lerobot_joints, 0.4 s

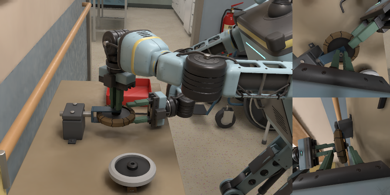R joints 84 20 -95 106 -36 -70 6, 558 35 71, 94 33 0, 0 -1 -100, 50. L joints 118 10 -88 64 89 -92 105, 603 52 107, 1 0 -100, -78 63 0, 12. Torso joints 406. Base. Camera 588 984 580, -8 -90 -43, -100 6 6
{"right_j1.pos": 84.4, "right_j2.pos": 20.0, "right_j3.pos": -95.4, "right_j4.pos": 106.1, "right_j5.pos": -36.4, "right_j6.pos": -70.2, "right_j7.pos": 6.3, "right_grip.pos": 45, "left_j1.pos": 117.6, "left_j2.pos": 10.0, "left_j3.pos": -88.1, "left_j4.pos": 63.7, "left_j5.pos": 89.5, "left_j6.pos": -92.3, "left_j7.pos": 104.7, "left_grip.pos": 11, "t1.pos": 405.5, "forward.pos": 0.0, "left.pos": 0.0, "turn_left.pos": 0.0}

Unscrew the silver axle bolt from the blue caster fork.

{"right_j1.pos": 84.4, "right_j2.pos": 20.0, "right_j3.pos": -95.4, "right_j4.pos": 106.0, "right_j5.pos": -36.4, "right_j6.pos": -70.2, "right_j7.pos": 6.3, "right_grip.pos": 45, "left_j1.pos": 116.7, "left_j2.pos": 9.9, "left_j3.pos": -86.5, "left_j4.pos": 63.6, "left_j5.pos": 88.0, "left_j6.pos": -93.2, "left_j7.pos": 139.0, "left_grip.pos": 0, "t1.pos": 405.4, "forward.pos": 0.0, "left.pos": 0.0, "turn_left.pos": 0.0}
